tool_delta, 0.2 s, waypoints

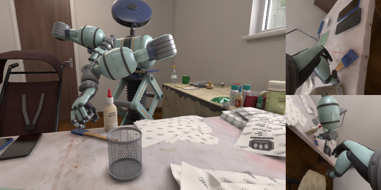R -256 30 853, -48 85 -21, 6 -20 -98, 56, tips 15 11 124, 24 82 126, 6 82 126, -10 40 66. L -192 225 549, 40 90 -17, 41 -1 91, 21, tips 17 -22 106, 17 -72 108, 6 -43 74, -10 -41 66. Camera 260, 0 20 98, 100 1 0

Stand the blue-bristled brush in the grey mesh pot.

R500500500500500500499t500500500i500500500m500500500r500500500 L505499514501500501500t500500500i500500500m500500500r500501501
